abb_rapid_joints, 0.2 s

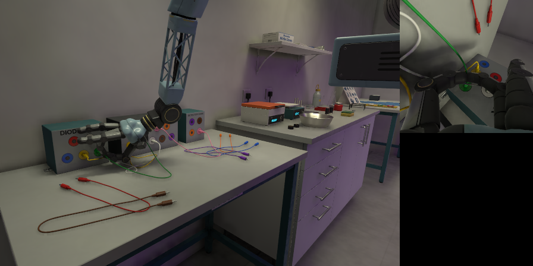R joints -17 70 -9 93 -54 -51 6, 840 305 49, 47 68 -56, 6 61 79, 0, tips 0 -9 157, 30 103 173, 0 8 160, -30 107 169. Torso joints 709. Camera 68 702 330, 62 -75 -24, -76 -64 2
MoveAbsJ [-17.2,70.2,-9.2,93.0,-53.9,-50.6,5.9], vmax, fine, tool0;
g_MoveTo 0.0;
Set_thumb [0.0,-9.4,157.4];
Set_index [30.3,103.5,173.1];
Set_middle [0.0,7.9,159.9];
Set_ring [-30.3,107.4,169.2];
Set_torso [709.0];

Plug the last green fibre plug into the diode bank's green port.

MoveAbsJ [-17.2,70.2,-9.3,93.0,-54.4,-50.8,5.9], vmax, fine, tool0;
Set_thumb [0.0,-13.4,154.3];
Set_index [30.3,120.5,160.1];
Set_middle [0.0,6.9,154.9];
Set_ring [-30.3,118.4,162.2];
